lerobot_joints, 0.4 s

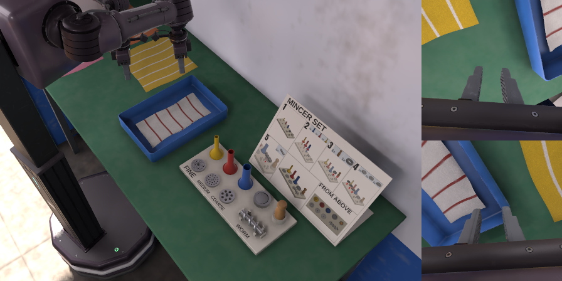R joints 81 11 -117 63 -72 5 5, 504 -126 122, -13 -16 -98, 64 74 -21, 30. L joints 67 24 -101 99 -66 -14 121, 340 13 122, -14 -16 -98, -63 -74 21, 26. Torso joints 915. Base. Camera -347 -1009 1267, 45 39 -80, 64 -77 -1
{"right_j1.pos": 80.9, "right_j2.pos": 10.9, "right_j3.pos": -116.6, "right_j4.pos": 62.7, "right_j5.pos": -72.4, "right_j6.pos": 5.2, "right_j7.pos": 4.7, "right_grip.pos": 28, "left_j1.pos": 66.7, "left_j2.pos": 23.8, "left_j3.pos": -100.8, "left_j4.pos": 98.9, "left_j5.pos": -66.3, "left_j6.pos": -14.1, "left_j7.pos": 120.8, "left_grip.pos": 24, "t1.pos": 914.7, "forward.pos": 0.0, "left.pos": 0.0, "turn_left.pos": 0.0}

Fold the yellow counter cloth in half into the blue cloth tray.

{"right_j1.pos": 79.0, "right_j2.pos": 14.9, "right_j3.pos": -111.4, "right_j4.pos": 65.7, "right_j5.pos": -69.9, "right_j6.pos": 1.6, "right_j7.pos": 18.2, "right_grip.pos": 28, "left_j1.pos": 72.6, "left_j2.pos": 25.9, "left_j3.pos": -105.0, "left_j4.pos": 94.8, "left_j5.pos": -66.9, "left_j6.pos": -10.7, "left_j7.pos": 102.1, "left_grip.pos": 28, "t1.pos": 914.6, "forward.pos": 0.0, "left.pos": 0.1, "turn_left.pos": 0.0}
